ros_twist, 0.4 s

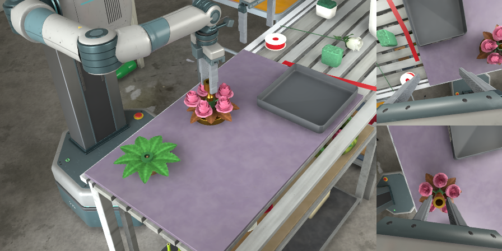R 539 93 134, 0 0 -100, 96 -27 0, 45. L 489 379 180, 0 0 -100, 0 -100 0, 128. Base. Camera 1451 -761 1086, -58 47 -67, 68 73 -7

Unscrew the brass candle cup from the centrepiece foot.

right_twist: {linear: {x: 0.001, y: 0.001, z: 0.000}, angular: {x: 0.00, y: 0.00, z: -0.28}}
right_gripper: {position: 0.050}
left_twist: {linear: {x: 0.000, y: 0.000, z: 0.000}, angular: {x: 0.00, y: 0.00, z: 0.00}}
left_gripper: {position: 0.128}
cmd_vel: {linear: {x: 0.000, y: 0.000}, angular: {z: 0.000}}
